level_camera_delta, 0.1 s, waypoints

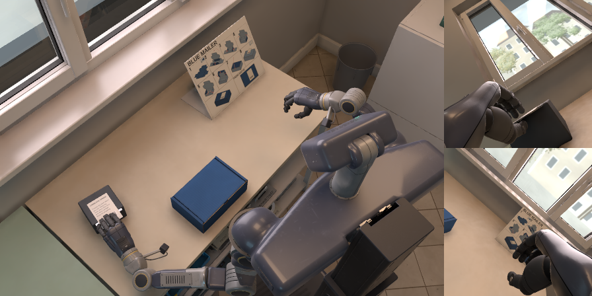R 256 1236 995, -31 93 18, -80 -36 48, 25, tips 15 27 124, 21 66 126, 4 67 125, -13 67 122, -28 70 110. L -361 1379 645, -54 44 72, 27 90 -35, 12, tips 15 -32 124, 21 -60 125, 4 -59 125, -12 -59 122, -28 -62 109. Base. Camera 1458, 0 83 56, 100 -1 0

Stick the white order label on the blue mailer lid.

R500500500499499500499t500500500i500500500m500500500r500500500l500500500 L500501500500500500488t500493500i500509500m500508500r500508500l500508500 B500500500
